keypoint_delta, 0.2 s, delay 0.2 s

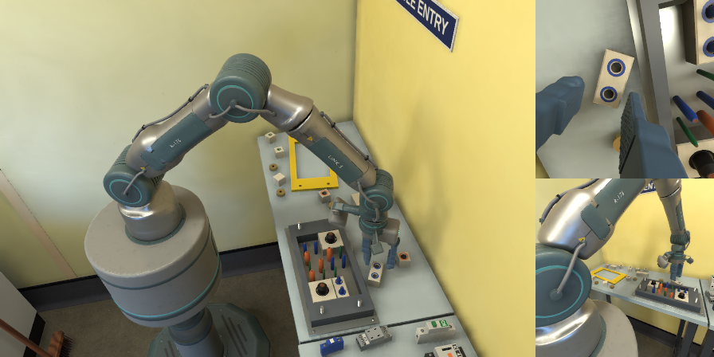R 173 915 669, 0 100 0, -93 0 36, 41. Base. Camera 973, -7 67 74, 99 11 0

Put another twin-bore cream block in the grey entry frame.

R501528500500500501500500501 B500500500
